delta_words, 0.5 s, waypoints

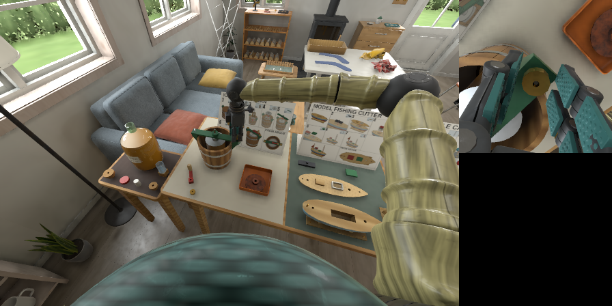R 30 565 606, 0 100 0, 19 0 -98, 38. Base. Head 1 49. Camera 1539, 0 75 66, 100 0 0

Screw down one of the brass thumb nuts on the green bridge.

R right 1 ccw 51 B500500500 E501499
